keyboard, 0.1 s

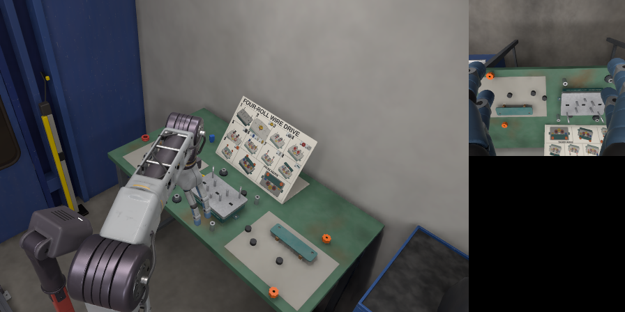R -71 788 707, 0 100 0, -72 0 69, 126, tips 18 -74 147, 18 74 147, -18 74 147, -18 -74 147. Base. Camera 1156, 6 65 76, 100 -9 0

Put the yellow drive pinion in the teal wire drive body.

B 0 25 0.0
